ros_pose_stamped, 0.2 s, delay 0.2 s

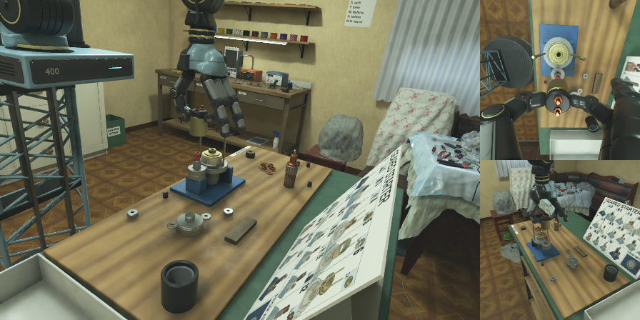R 547 49 232, 3 0 -100, 99 -12 3, 35, tips 0 -34 158, 30 100 175, 0 24 159, -30 95 176. Base. Camera 913 -564 426, -35 86 -38, 91 41 10
pose: {position: {x: 0.5469, y: 0.0494, z: 0.2324}, orientation: {x: 0.748, y: 0.664, z: 0.009, w: 0.011}}
gripper: {position: 0.0349}
thumb: {thumb_x: 0.0000, thumb_y: -0.0337, thumb_z: 0.1582}
index: {index_x: 0.0303, index_y: 0.1002, index_z: 0.1745}
middle: {middle_x: 0.0000, middle_y: 0.0244, middle_z: 0.1592}
ring: {ring_x: -0.0303, ring_y: 0.0950, ring_z: 0.1763}
base: {forward: 0.0000, left: 0.0000, turn_left: 0.000}

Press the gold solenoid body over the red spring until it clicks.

pose: {position: {x: 0.5462, y: 0.0499, z: 0.2223}, orientation: {x: 0.745, y: 0.667, z: 0.009, w: 0.011}}
gripper: {position: 0.0200}
thumb: {thumb_x: 0.0000, thumb_y: -0.0194, thumb_z: 0.1514}
index: {index_x: 0.0303, index_y: 0.0998, index_z: 0.1747}
middle: {middle_x: 0.0000, middle_y: 0.0025, middle_z: 0.1483}
ring: {ring_x: -0.0303, ring_y: 0.0950, ring_z: 0.1756}
